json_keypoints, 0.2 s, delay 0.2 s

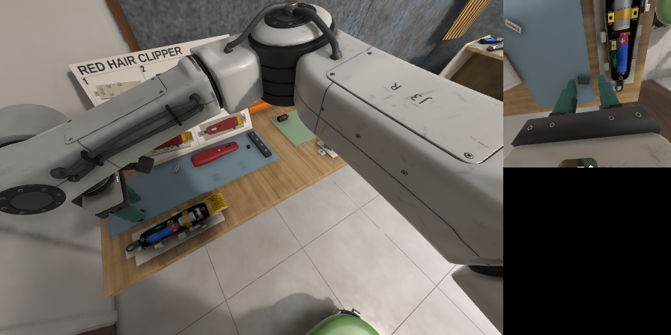R 775 333 917, 0 0 -100, -100 -6 0, 40. Base. Head -28 54. Camera 507 161 1301, 51 -27 -81, -47 -88 0
{"arm": {"points": [775.1, 333.0, 1037.4, 805.5, 334.6, 917.5, 745.2, 331.1, 917.4]}, "base": [0.0, 0.0, 0.000], "head": [-0.488, 0.950]}

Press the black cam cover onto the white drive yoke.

{"arm": {"points": [786.6, 348.4, 1015.0, 816.4, 342.5, 895.0, 757.2, 354.7, 895.0]}}
